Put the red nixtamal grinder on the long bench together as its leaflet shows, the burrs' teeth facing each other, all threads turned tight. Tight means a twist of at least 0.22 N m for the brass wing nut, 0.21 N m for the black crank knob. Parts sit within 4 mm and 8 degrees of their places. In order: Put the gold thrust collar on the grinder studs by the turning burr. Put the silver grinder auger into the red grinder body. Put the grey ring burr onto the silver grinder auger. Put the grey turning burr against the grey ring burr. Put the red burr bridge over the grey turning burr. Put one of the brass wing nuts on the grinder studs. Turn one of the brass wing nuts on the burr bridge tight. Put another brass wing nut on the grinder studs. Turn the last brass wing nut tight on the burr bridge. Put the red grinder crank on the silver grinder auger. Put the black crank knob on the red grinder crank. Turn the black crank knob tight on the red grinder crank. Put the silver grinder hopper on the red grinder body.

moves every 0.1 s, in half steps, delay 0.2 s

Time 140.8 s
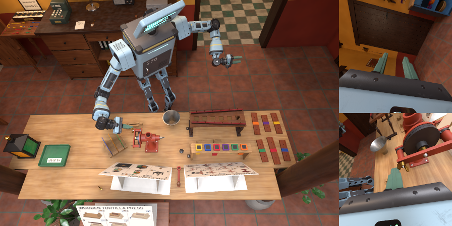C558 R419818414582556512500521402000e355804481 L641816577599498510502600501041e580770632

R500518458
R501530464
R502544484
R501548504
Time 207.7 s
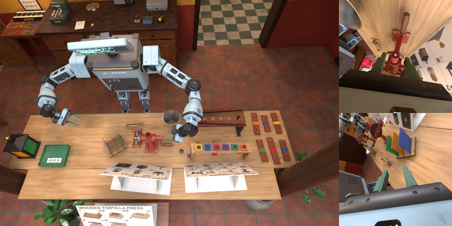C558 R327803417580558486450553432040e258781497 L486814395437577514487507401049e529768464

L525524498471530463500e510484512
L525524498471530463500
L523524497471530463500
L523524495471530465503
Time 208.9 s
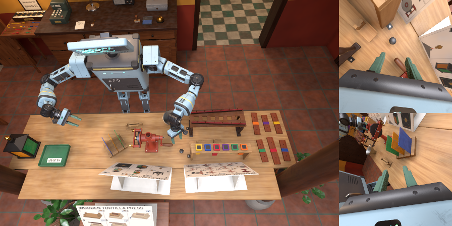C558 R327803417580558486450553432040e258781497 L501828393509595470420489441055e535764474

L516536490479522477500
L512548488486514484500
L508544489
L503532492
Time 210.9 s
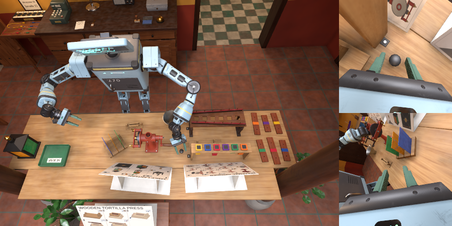C558 R327803417580558486450553432040e258781497 L508857382522582447408500462055e530776471

L500500500500502500460
L500500500500502500460
L500500500500500500460
L500500500500500500465
hold
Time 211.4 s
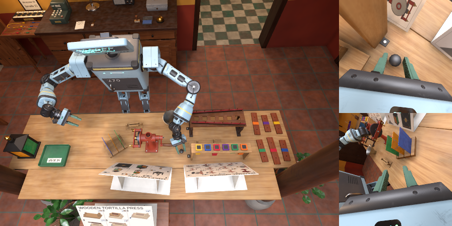C558 R327803417580558486450553432040e258781497 L508857382521582447407500463035e530776471

hold
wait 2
R518488501506502501500 L510484489500498500500
R540474500514504500500 L517464478
R563458499522504501500 L517438478500498500500
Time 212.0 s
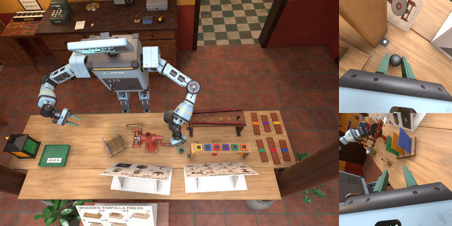C558 R327803417580558486450554432040e258781497 L508857382521582447407500462030e530776471

R579452500528506502500 L512424490504494503500
R589450499529508506500 L500426502514484514500
R593456500529508508503 L488440512526474528500
R597464498528506514500 L481458517531470533500
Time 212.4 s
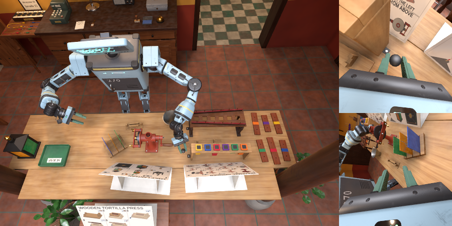C558 R342794417579561494447564445040e261782487 L512843379522583449409499459030e532771471

R599472499526506518500 L479470519533468535500
R602480497521506521500 L479476521533468535500
R601486499519508523500 L477474521531468535500
R602490497514510526500 L477472521531468533500
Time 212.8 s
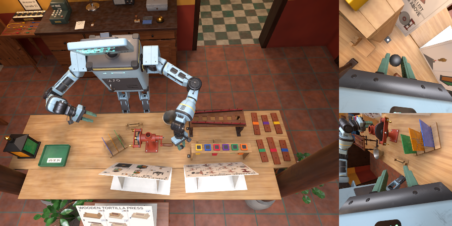C558 R363787417572570504437567460043e272784465 L508835383509596474422490438030e531767468

R602494495508512529500 L477474519531468533500
R602498493499514530500 L477474519531468533500
R600502491493516533500 L477472519531468535500
R600504491487518534500 L477470519533468535500
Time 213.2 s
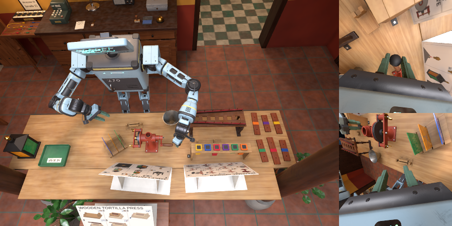C558 R385785416556583506422555471043e292780443 L503829387488599497442490419030e529766464

R599508491479520535500 L477470517533468533500
R599512489473522534500 L475470516531468533500e492498487
R599516487467524529500e627440475 L477468517531468533500
R595520486462526525500e619438488 L478468515531468533500
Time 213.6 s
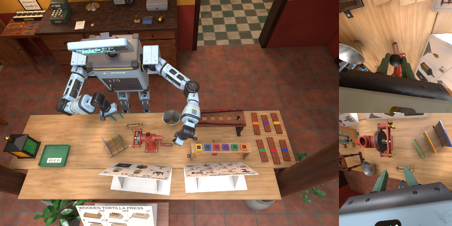C558 R407787414532594489407529478043e317769430 L498823391462592514465500406030e526767460

R589522485456526522500e617450499 L476466515531468535500
R581530484455524517500e612472511 L476468515531468535500
R569532484460520512500 L478468513531468533500
R545542481473512506500 L480482509530470531500
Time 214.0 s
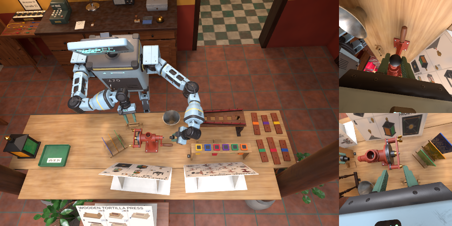C558 R427791410509590458401506492043e343757426 L493816394437575522486517402030e525767459

R521554479487506504500 L481504507524474528500
R505550481496502501500 L483530504514484516500
R502534488 L490546500505494505500
R499520494 L488542500
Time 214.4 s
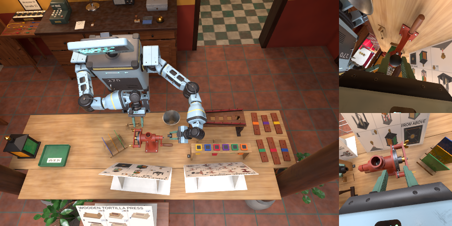C558 R435801406500582443400499500043e358757429 L489814396419555520501535406030e526771461

R501510496 L488526500500500500500
L490512500
L494506499
L498502500
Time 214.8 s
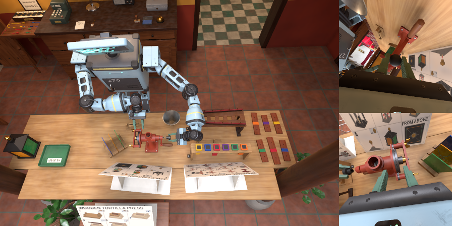C558 R435805405500582443400500499043e358760430 L486821397418554519502536407030e524775461

hold
hold
R499512492
R499526482
R499532478500502498500
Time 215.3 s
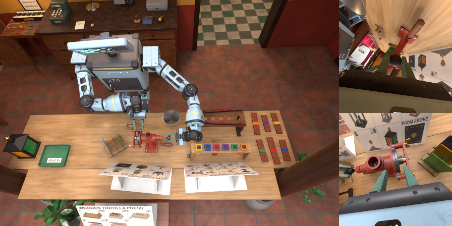C558 R435805405500582443400500499043e358760430 L486821396418554519502536407030e524775461

R499530480
R501524482498500500500
R500518486
R501512494
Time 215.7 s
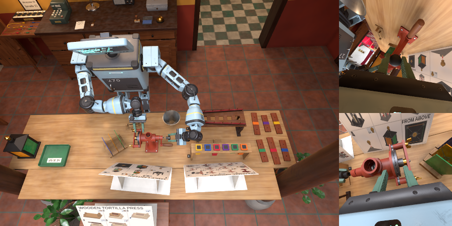C558 R435811401500582443400501500043e358763430 L486821396418554520502536407030e524775461

R500504498
hold
R500498500500500500460
R500500500500500500460
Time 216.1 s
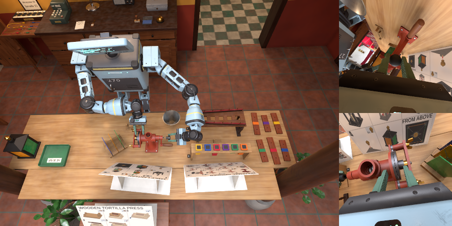C558 R435813399500582442400500500043e358764430 L486821396418554520502536407030e524775461

R500500500500500500464
hold
hold
hold
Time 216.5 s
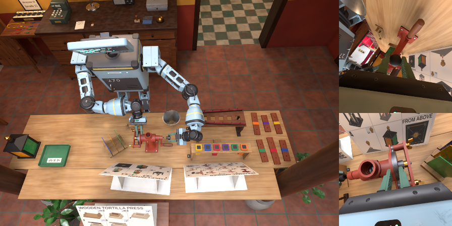C558 R435813399500582442400500500019e358764430 L486821396418554519502536407030e524775461

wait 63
L498500500502500500500
L496498501506502503500
L491498503510502503500
L490500502510502501500
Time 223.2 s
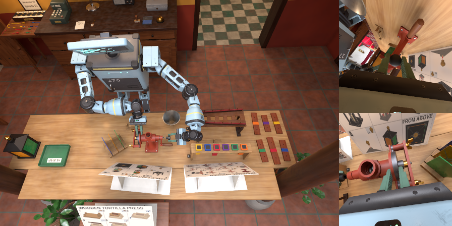C558 R435813399500582442400500500019e358764430 L486821396418554520502536407030e524775460

L490500500
L490500500502500500500
L490500500
L488500500
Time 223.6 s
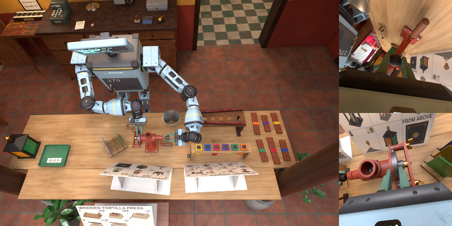C558 R435813399500582442400500500019e358764430 L484821397418551524500542409030e522776458

L488500500
L490500500
L490500500
L488502500
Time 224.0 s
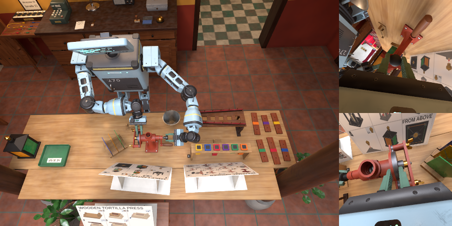C558 R435813399500582442400500500019e358764430 L481821397418551524500542409030e522776459

R500500500500500500500 L500500500
hold
hold
hold
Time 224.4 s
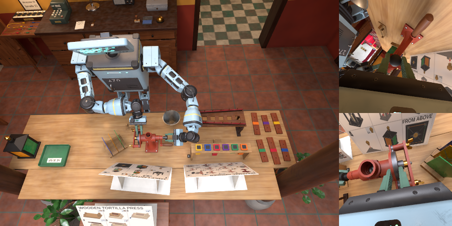C558 R435813399500582442400500500019e358764430 L481821397418551524500542409030e522776459

hold
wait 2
L500502498486500500500
L498502498474500500500
L500504498467498501500
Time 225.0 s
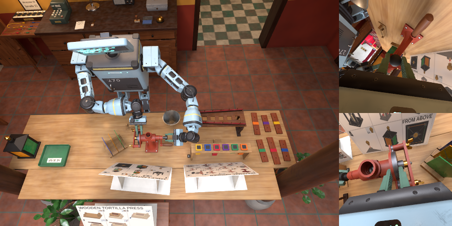C558 R435813399500582442400500500019e358764430 L481821397418552524500541409030e522776459

L500504498467500501500
L500504498468500499500
L500504498468498499500
L500504498468500499500
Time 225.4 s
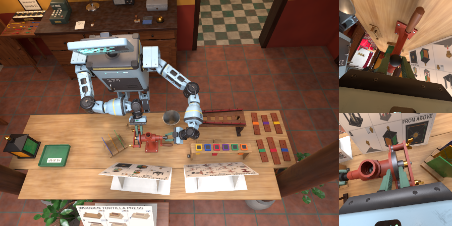C558 R435813399500582442400500500019e358764430 L481821397417555511500518402030e527776465

L500504498468500499500
L500504498468498499500
L500504498470498498510
L500504498482500499506e510492516
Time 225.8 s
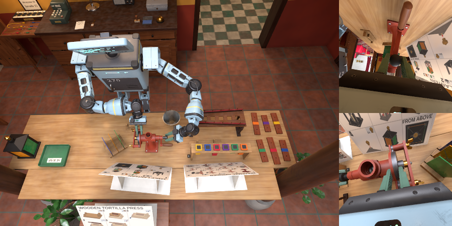C558 R435813399500582442400500500019e358764430 L480821396417556497500494400030e531776472

L500498498492500501500
hold
L500500500
hold
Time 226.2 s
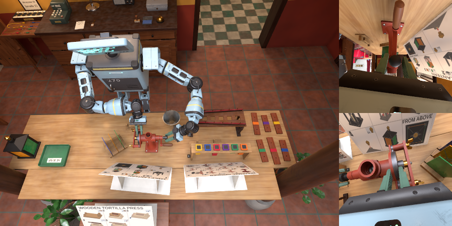C558 R435813399500582442400500500019e358764430 L480821396417555490500482402036e533775476

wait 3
L500504502507500491500
L497506504515502482500
L495508503524504475500
L495512505531504468500
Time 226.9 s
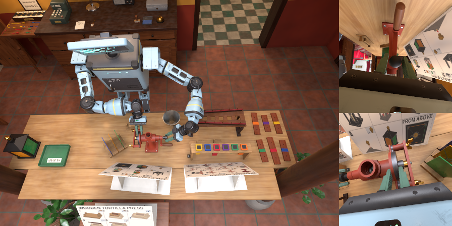C558 R435813399500582442400500500019e358764430 L480822396420559492499486401036e533775476

L497514508534504463500
L497514508536506461500
L497512508537506459500
L497510510537506459500
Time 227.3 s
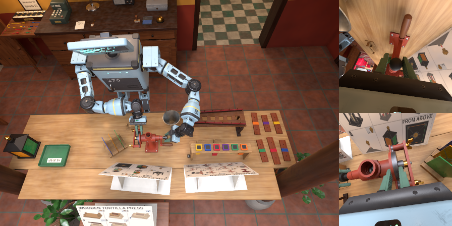C558 R435813399500582442400500500019e358764430 L480824397437577510496509400037e530773468

L499508508532504464500
L499506506527504470496
L501504504519504479500
L499500504512502486500
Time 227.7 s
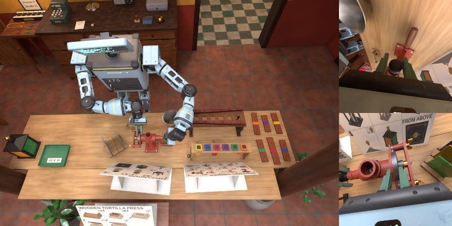C558 R435813399500582442400500500019e358764430 L479826399460586532498534406036e522771456

L499498508
L499492510
L498474500
L498456488
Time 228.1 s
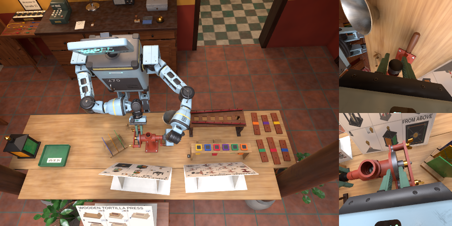C558 R435813399500582442400500500019e358764430 L480826400469587539501541409033e518770452

L499466480e485480480
L499496482e483490479
L499526494
L499550510500500500500
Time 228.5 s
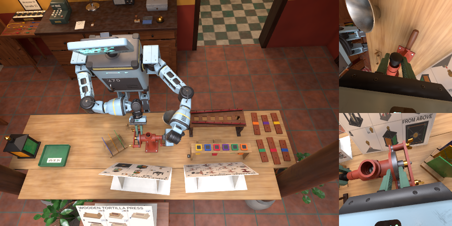C558 R435813399500582442400500500019e358764430 L480821397469587539501541409032e517768450

L499560518
L499558518
L499534520
L497506518
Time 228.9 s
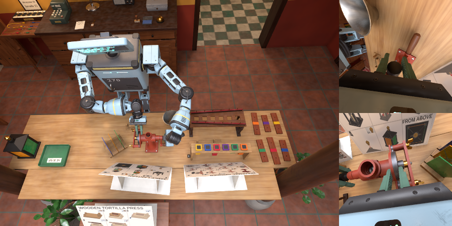C558 R435813399500582442400500500019e358764430 L479830400469586540500542409034e517770451

L497474504
L498452488
L497438479
L497442479
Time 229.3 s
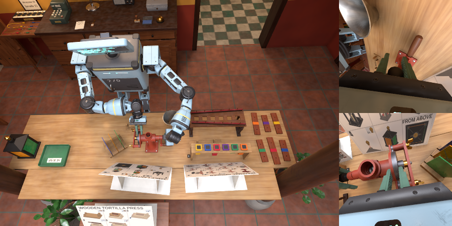C558 R435813399500582442400500500019e358764430 L479830402469586540501542409034e519772453

L499466480
L499496482
L499528496
L499550510
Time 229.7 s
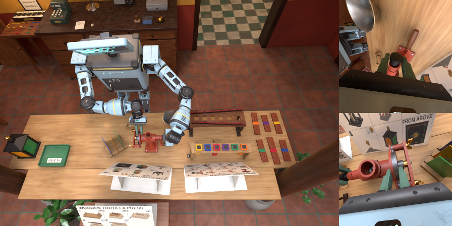C558 R435813399500582442400500500019e358764430 L479821397469586540501542409032e516768449

L499562518e510518516
L499558518e512516516
L499534518
L499506520
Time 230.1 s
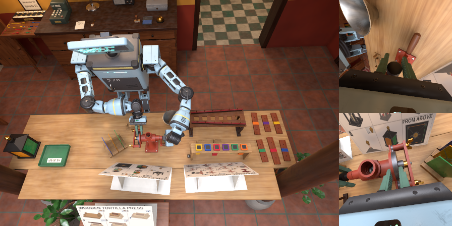C558 R435813399500582442400500500019e358764430 L479830400469586540500542409034e516771451

L499472504
L498452488
L497438479
L499442480
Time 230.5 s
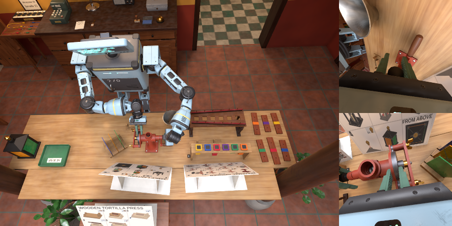C558 R435813399500582442400500500019e358764430 L479830401469586540501542409034e519771453

L499466480
L499496482
L499528496
L500550510
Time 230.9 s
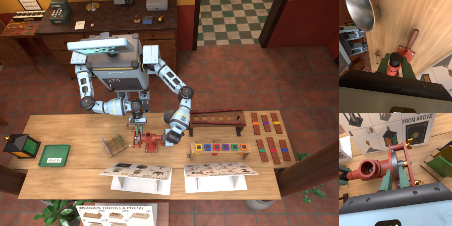C558 R435813399500582442400500500019e358764430 L479821397469586540501542409032e516768449

L499562518
L499558518e512516516
L499534520
L499504518
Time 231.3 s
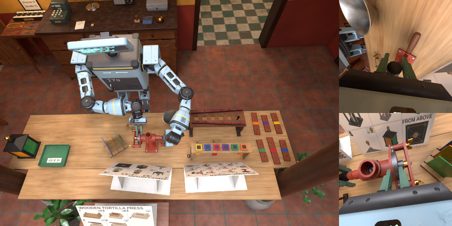C558 R435813399500582442400500500019e358764430 L479830400469586540500542409034e516771451

L499474504
L500452488
L499438480
L499442480
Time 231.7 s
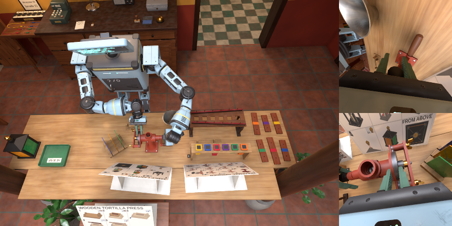C558 R435813399500582442400500500019e358764430 L479830401469586540501542409034e519771453

L499466480
L501496480
L501526496
L500550512
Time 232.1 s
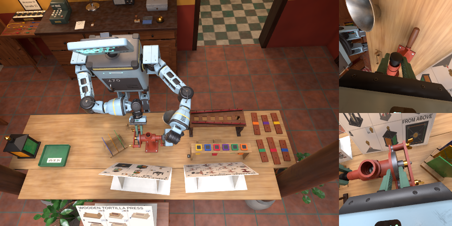C558 R435813399500582442400500500019e358764430 L479821397469586539501542409032e516768449

L499564518
L499558518
L499534520
L499506518e518494515
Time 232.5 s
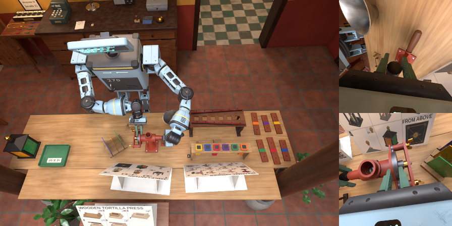C558 R435813399500582442400500500019e358764430 L478830400469586540500542409035e516771451

L499474504
L500452488
L499438480
L499442480
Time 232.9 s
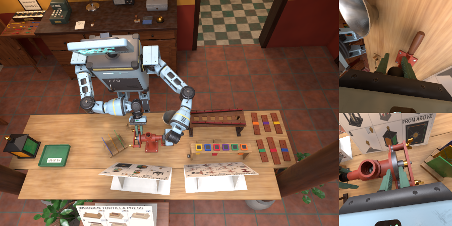C558 R435813399500582442400500500019e358764430 L478830402469586540501542409034e519771453

L499464478
L499490478
L501524494
L500546510
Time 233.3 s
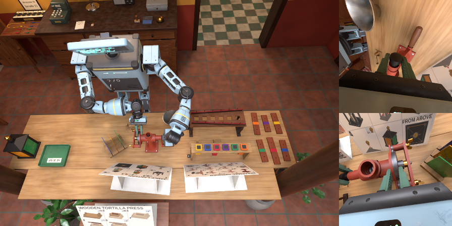C558 R435813399500582442400500500019e358764430 L478821397469586539501542409033e516768449

L502542516
L500520512
L499508506
hold
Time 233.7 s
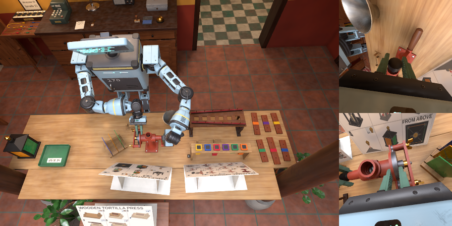C558 R435813399500582442400500500019e358764430 L478826399469586540500542409033e516770450

hold
hold
L500500500500500500467
hold
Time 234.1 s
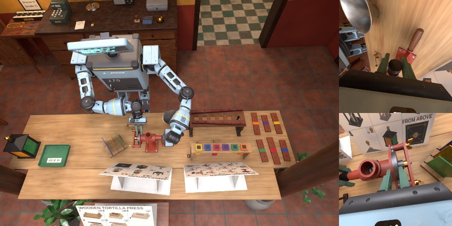C558 R435813399500582442400500500019e358764430 L478827399469586539500542409032e517770451

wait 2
L500500500498500500500
L501502496488500500500
L501504494476500500500
L501504492470500499500
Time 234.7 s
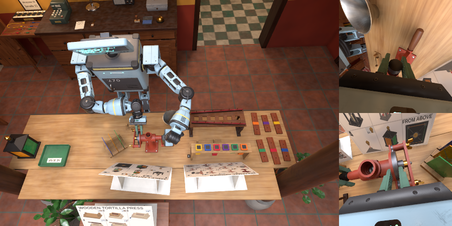C558 R435813399500582442400500500019e358764430 L478827399469587539501541409030e517770451

L501504490468500499500
L501502490465500501500e534490540
L501502490464500501500e534488542
L502500488464500499500
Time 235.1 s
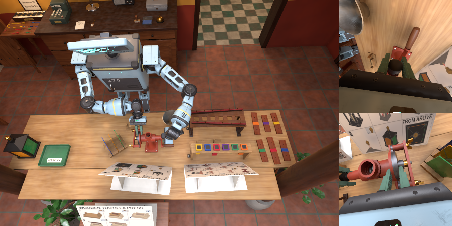C558 R435813399500582442400500500019e358764430 L478827398469592523501524403030e523770457

L501500490464500499500
L501500490464502501500
L501498490465502501500
L501496494476500500500
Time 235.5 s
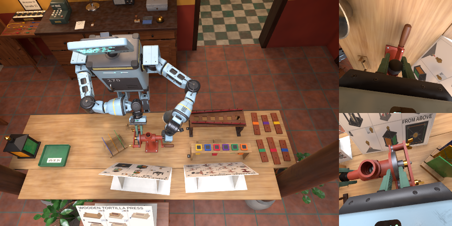C558 R435813399500582442400500500019e358764430 L478828396469595500501500400031e529768465

hold
hold
hold
L502498502508500501500
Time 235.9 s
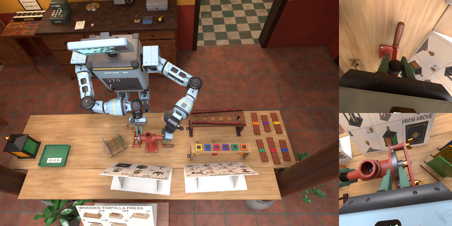C558 R435813399500582442400500500019e358764430 L478828395469594486501485401030e532768470

R500500500500500500521 L501500504518500501516
L501498504516500500500
hold
hold
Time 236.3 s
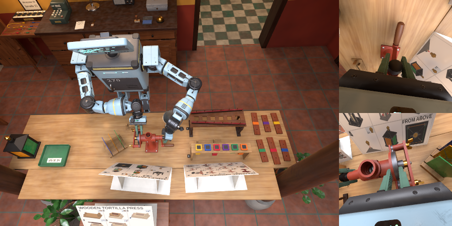C558 R435813399500582442400500500021e358764430 L478828395469595492500491400031e531768468

hold
hold
R498482512 L506482501
R498464524 L512460504
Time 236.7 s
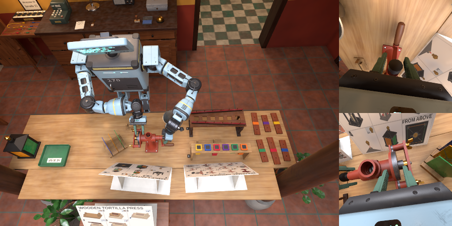C558 R435813399500582442400500500040e358764430 L478827396469595494500494400046e530768467

R501446535 L516442504
R500444538503500496495 L517436511
R503468545515500482500 L515438533
R505508549529500468497 L511452558
